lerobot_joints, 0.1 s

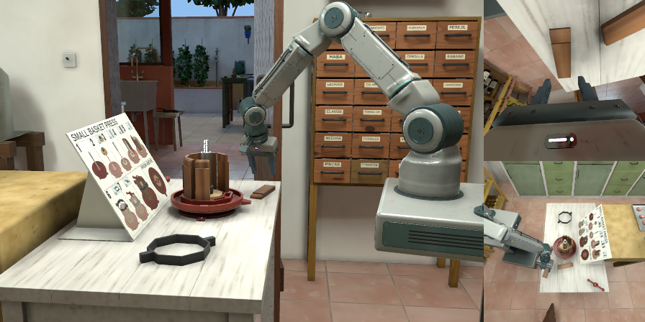R joints 29 42 20 103 -57 48 123, 553 -224 77, -3 -44 -90, 100 -8 0, 54. Torso joints 517. Base. Camera 103 1340 456, 31 -93 -21, -95 -32 0
{"j1.pos": 29.2, "j2.pos": 41.8, "j3.pos": 20.2, "j4.pos": 102.8, "j5.pos": -56.9, "j6.pos": 48.4, "j7.pos": 123.5, "grip.pos": 49, "t1.pos": 517.2, "forward.pos": 0.0, "left.pos": 0.0, "turn_left.pos": 0.0}

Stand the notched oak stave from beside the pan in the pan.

{"j1.pos": 28.9, "j2.pos": 42.5, "j3.pos": 19.8, "j4.pos": 102.7, "j5.pos": -57.4, "j6.pos": 47.9, "j7.pos": 124.1, "grip.pos": 49, "t1.pos": 517.2, "forward.pos": 0.3, "left.pos": 0.0, "turn_left.pos": 0.0}
